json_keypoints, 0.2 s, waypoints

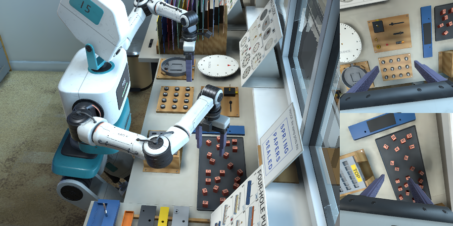R 492 -114 868, 0 -1 -100, 91 -41 0, 85. L 380 320 946, 0 0 -100, 0 -100 0, 128. Base. Camera 518 -1254 1958, -12 77 -62, 99 12 -5
{"right": {"points": [492.4, -113.2, 988.4, 444.1, -92.3, 868.5, 539.8, -135.6, 868.4]}, "left": {"points": [380.1, 320.1, 1066.1, 380.3, 246.0, 946.2, 380.2, 394.0, 946.0]}, "base": [0.0, 0.0, 0.000]}

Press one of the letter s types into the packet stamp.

{"right": {"points": [499.0, -99.5, 954.4, 465.6, -84.0, 834.4, 533.1, -114.6, 834.5]}, "left": {"points": [380.3, 319.9, 1066.4, 380.4, 245.8, 946.4, 380.3, 393.8, 946.3]}, "base": [-0.2, 0.0, 0.000]}
